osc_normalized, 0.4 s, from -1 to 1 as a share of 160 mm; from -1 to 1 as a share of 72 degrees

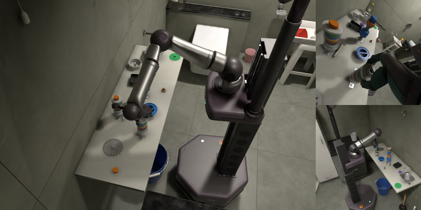R 470 158 948, 0 0 -100, -27 -96 0, 50, tips 16 13 124, 25 78 125, 7 79 126, -10 42 56, -22 42 51. Base. Camera 284 961 2070, 8 -63 -77, -99 -12 0

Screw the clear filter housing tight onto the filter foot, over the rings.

[-0.009, 0.007, -0.003, 0.003, -0.002, -0.615, 0.28, 0.000, 0.000, 0.000, 0.000, 0.000, 0.000, 0.000, 0.000, 0.000, 0.000, 0.000, 0.000, 0.000, 0.000, 0.000, 0.000, 0.000, 0.000]
